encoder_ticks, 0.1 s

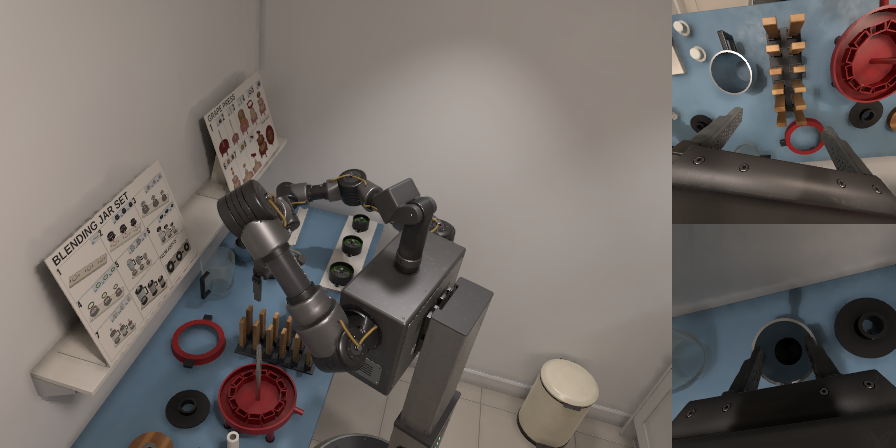R joints 86 23 -105 63 -44 -8 -69, 754 -200 74, 50 17 -85, 33 -94 0, 56. L joints 139 6 -126 122 -41 28 -158, 411 80 271, 0 0 -100, 0 100 0, 110. Torso joints 782. Base. Camera -281 976 1364, 39 -70 -60, -83 -55 10
3025,2307,852,2770,1551,1953,1266,56,3626,2116,611,3434,1585,2361,252,110,782,0,0,2048

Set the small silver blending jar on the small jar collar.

3031,2310,854,2776,1545,1953,1269,61,3626,2117,611,3435,1585,2361,253,110,782,0,0,2048
